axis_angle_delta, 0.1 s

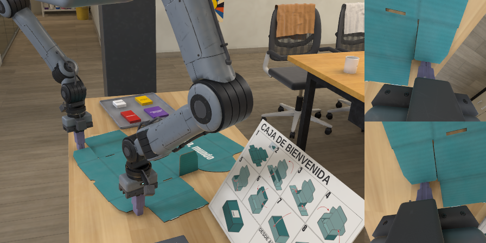R 75 -113 14, 1 8 -100, 99 -14 0, 0. L 138 320 16, -2 -8 -100, -99 14 0, 0. Base. Camera -457 -859 706, 62 66 -42, 74 -68 2

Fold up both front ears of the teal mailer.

right position: 0.2 0.9 1.3; rotation: 0.98 -0.19 0.00 5.1; gripper: 0.0
left position: -0.2 -0.9 1.2; rotation: -0.98 0.17 -0.11 4.6; gripper: 0.5
base: 0.0 0.0 0.0
